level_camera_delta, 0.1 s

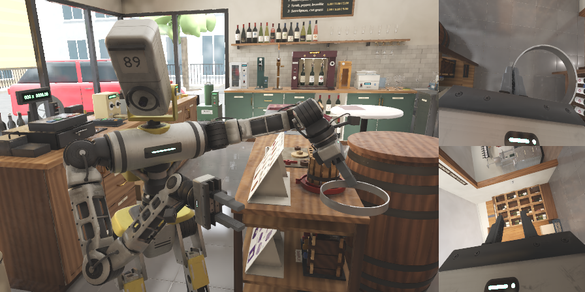R 32 318 565, 66 -1 -75, 2 100 0, 35. L 335 315 733, 53 83 -19, -33 0 -94, 3. Base. Camera 645, -1 28 96, 100 2 0

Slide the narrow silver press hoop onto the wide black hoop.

R500500500 L500500500499500500497 B530502570
